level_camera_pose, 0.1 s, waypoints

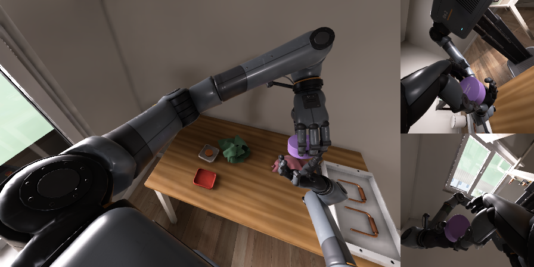R 309 396 271, -31 -93 19, -95 30 -5, 88, tips 17 -5 124, 28 99 125, 6 99 125, -13 40 66. L 289 333 283, 29 94 -18, 23 11 97, 64, tips 16 -6 124, 27 -86 125, 6 -88 125, -16 -81 121. Camera 719, 0 73 69, 100 0 0
R577599318469407519405530495088t500500500i500500500m500500500r500500500 L572583321529594482523511597064t500500500i500500500m500500500r500500500

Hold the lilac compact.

R577599318469407519405531495088t500499500 L572583321530594482523511597049t503474497i499517498m500509499
